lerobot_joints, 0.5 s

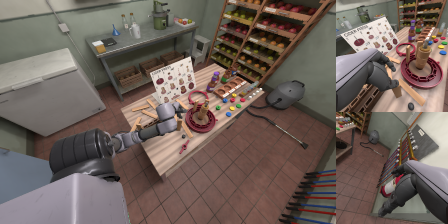R joints 32 93 125 89 -85 35, 423 -451 501, 0 0 -100, 100 0 0, 96, tips 15 -12 123, 26 105 124, 5 106 125, -16 106 122, -40 102 103. L joints -5 26 133 -3 -95 83, 433 400 202, 37 -18 -91, -42 -91 1, 13, tips 15 -27 125, 22 -66 126, 5 -43 74, -11 -40 66, -27 -37 59. Torso joints 785. Base. Head 65 54. Camera 190 66 789, 24 53 -81, 91 -42 0
{"right_j1.pos": 32.1, "right_j2.pos": 92.6, "right_j3.pos": 125.0, "right_j4.pos": 89.3, "right_j5.pos": -84.5, "right_j6.pos": 35.1, "right_grip.pos": 100, "right_thumb_x.pos": 15.0, "right_thumb_y.pos": -12.1, "right_thumb_z.pos": 123.1, "right_index_x.pos": 25.9, "right_index_y.pos": 105.4, "right_index_z.pos": 124.4, "right_middle_x.pos": 5.0, "right_middle_y.pos": 106.3, "right_middle_z.pos": 125.3, "right_ring_x.pos": -16.1, "right_ring_y.pos": 106.2, "right_ring_z.pos": 121.7, "right_little_x.pos": -39.7, "right_little_y.pos": 102.0, "right_little_z.pos": 103.2, "left_j1.pos": -4.9, "left_j2.pos": 26.2, "left_j3.pos": 133.0, "left_j4.pos": -3.3, "left_j5.pos": -95.3, "left_j6.pos": 82.6, "left_grip.pos": 13, "left_thumb_x.pos": 14.7, "left_thumb_y.pos": -26.9, "left_thumb_z.pos": 124.8, "left_index_x.pos": 22.2, "left_index_y.pos": -66.2, "left_index_z.pos": 126.1, "left_middle_x.pos": 5.0, "left_middle_y.pos": -43.3, "left_middle_z.pos": 73.7, "left_ring_x.pos": -11.3, "left_ring_y.pos": -39.9, "left_ring_z.pos": 65.8, "left_little_x.pos": -27.0, "left_little_y.pos": -37.4, "left_little_z.pos": 59.1, "t1.pos": 785.0, "forward.pos": 0.0, "left.pos": 0.0, "turn_left.pos": 0.0, "pan.pos": 65.5, "tilt.pos": 54.2}

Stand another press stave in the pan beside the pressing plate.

{"right_j1.pos": 32.3, "right_j2.pos": 92.4, "right_j3.pos": 125.0, "right_j4.pos": 89.2, "right_j5.pos": -84.8, "right_j6.pos": 35.1, "right_grip.pos": 100, "right_thumb_x.pos": 15.0, "right_thumb_y.pos": -12.0, "right_thumb_z.pos": 123.1, "right_index_x.pos": 25.9, "right_index_y.pos": 105.4, "right_index_z.pos": 124.4, "right_middle_x.pos": 5.0, "right_middle_y.pos": 106.3, "right_middle_z.pos": 125.3, "right_ring_x.pos": -16.1, "right_ring_y.pos": 106.2, "right_ring_z.pos": 121.8, "right_little_x.pos": -39.7, "right_little_y.pos": 102.0, "right_little_z.pos": 103.2, "left_j1.pos": -2.5, "left_j2.pos": 14.6, "left_j3.pos": 128.7, "left_j4.pos": -15.8, "left_j5.pos": -100.7, "left_j6.pos": 89.2, "left_grip.pos": 14, "left_thumb_x.pos": 14.6, "left_thumb_y.pos": -27.0, "left_thumb_z.pos": 124.8, "left_index_x.pos": 22.4, "left_index_y.pos": -66.2, "left_index_z.pos": 126.1, "left_middle_x.pos": 5.0, "left_middle_y.pos": -43.6, "left_middle_z.pos": 73.5, "left_ring_x.pos": -11.3, "left_ring_y.pos": -39.9, "left_ring_z.pos": 65.9, "left_little_x.pos": -27.0, "left_little_y.pos": -37.6, "left_little_z.pos": 58.5, "t1.pos": 785.0, "forward.pos": 0.0, "left.pos": 0.0, "turn_left.pos": 0.0, "pan.pos": 65.4, "tilt.pos": 54.2}
